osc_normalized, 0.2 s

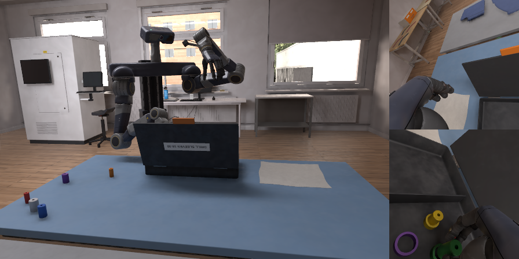R 405 -42 59, 0 0 -100, 98 21 0, 16, tips 16 30 124, 24 61 125, 6 62 125, -10 43 55, -22 42 51. L 467 136 444, 0 0 -100, -100 0 0, 96, tips 15 12 123, 21 -106 124, 4 -106 125, -13 -107 122, -28 -104 102. Base. Camera 1601 -458 470, -89 40 -21, 41 91 -3

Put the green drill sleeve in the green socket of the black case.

[-0.003, 0.000, -0.029, 0.000, 0.000, 0.000, 0.97, 0.000, 0.000, 0.000, 0.000, 0.000, 0.000, 0.000, 0.000, 0.000, 0.000, 0.000, 0.000, 0.000, 0.000, 0.000, 0.000, 0.000, 0.000, 0.000, 0.000, 0.000, -1.00, 0.000, 0.000, 0.000, 0.000, 0.000, 0.000, 0.000, 0.000, 0.000, 0.000, 0.000, 0.000, 0.000, 0.000, 0.000, 0.000, 0.000, 0.000]
